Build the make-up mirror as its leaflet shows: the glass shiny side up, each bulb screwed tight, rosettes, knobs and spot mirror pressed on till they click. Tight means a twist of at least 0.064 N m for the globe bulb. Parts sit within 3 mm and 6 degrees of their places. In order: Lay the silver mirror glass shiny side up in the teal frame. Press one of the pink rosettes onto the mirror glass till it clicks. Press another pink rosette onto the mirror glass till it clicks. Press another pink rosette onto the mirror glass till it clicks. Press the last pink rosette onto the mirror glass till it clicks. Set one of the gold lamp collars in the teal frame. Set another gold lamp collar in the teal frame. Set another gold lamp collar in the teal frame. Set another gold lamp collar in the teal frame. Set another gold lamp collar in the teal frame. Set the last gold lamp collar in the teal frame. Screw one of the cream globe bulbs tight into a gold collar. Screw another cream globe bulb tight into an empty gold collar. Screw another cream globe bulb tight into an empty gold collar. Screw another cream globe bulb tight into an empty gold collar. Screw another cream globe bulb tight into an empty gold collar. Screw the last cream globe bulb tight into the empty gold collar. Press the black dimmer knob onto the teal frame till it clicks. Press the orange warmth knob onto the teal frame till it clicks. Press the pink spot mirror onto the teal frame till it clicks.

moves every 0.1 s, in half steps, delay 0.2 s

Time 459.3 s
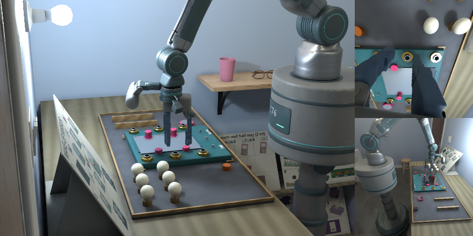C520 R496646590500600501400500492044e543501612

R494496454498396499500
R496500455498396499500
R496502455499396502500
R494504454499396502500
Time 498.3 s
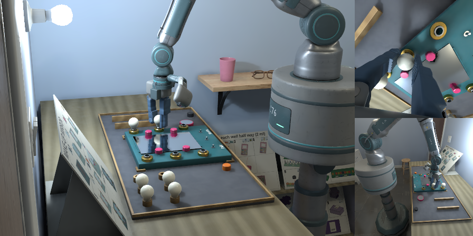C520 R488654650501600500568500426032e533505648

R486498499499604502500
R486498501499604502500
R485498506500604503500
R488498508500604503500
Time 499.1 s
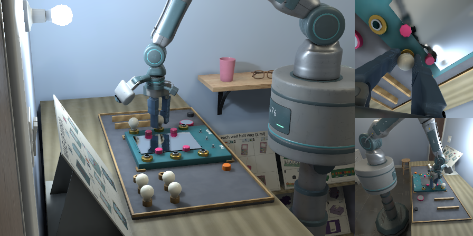C520 R482654650501600500426500433032e531507648

R502498517502604501500
R504498517502604501500
R507498516503604500500
R511498515503602500500
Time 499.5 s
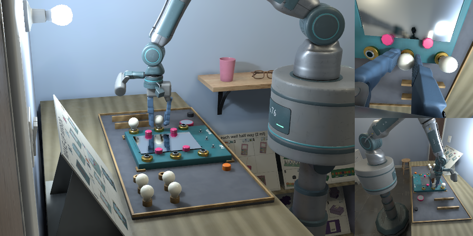C520 R481654653501600499400501506032e531508650

R511498512500586500500
R509498508500566500513
R507498504501536498500
hold
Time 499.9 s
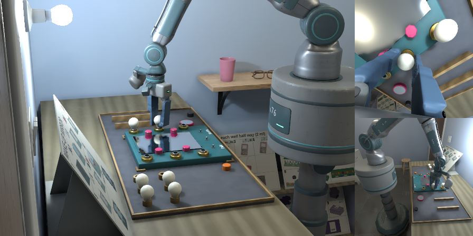C520 R482654656500600499430501572032e531508652

hold
R503496500
R499496502502488501500
R496498502502472501500
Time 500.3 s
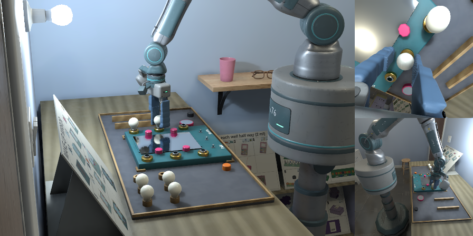C520 R483654656501600499443501582045e531508652

R491498495500440500500
R489498488500410500500
R491496482500398500500
R497496479500396500500
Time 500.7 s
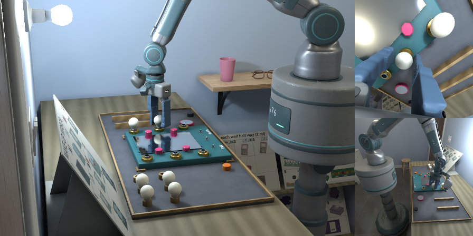C520 R481654656501600500425501566045e531508652

R501496477499394502500
R505498478499394502500
R508498481499394502500
R511498480500394500500
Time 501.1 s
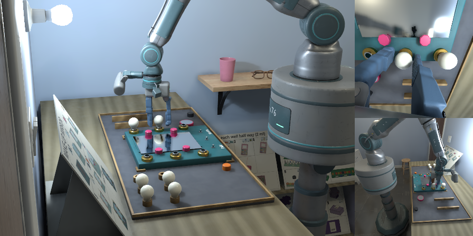C520 R480654652501600500400501493045e530509650

R516496484500394500500
R520496485500394500500
R522498489500396500500
R521498494500396500500
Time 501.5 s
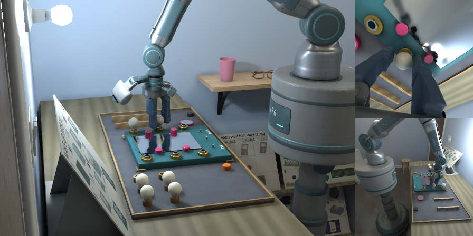C520 R482654649501600500437501423045e531508647

R521496499498394499500
R523496503498394499500
R522498505500396500500
R519498508500396500500
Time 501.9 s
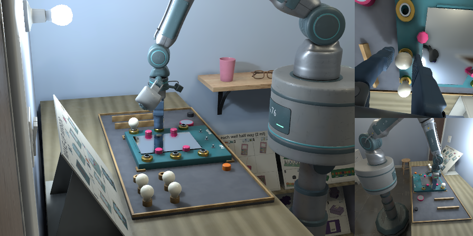C520 R486654647500600500512500401045e532506646

R515498513500402500500
R510498513500418500484
R502498510501452498500
R498496506501484498500
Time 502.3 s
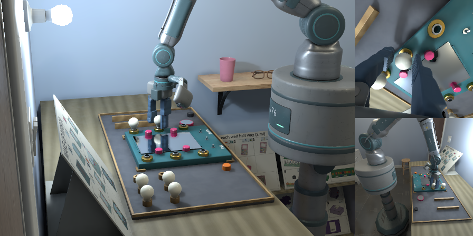C520 R489654649500600500578500437045e533504648

hold
R500498500500506500500
R498498496502528501500
R496498492502554501500
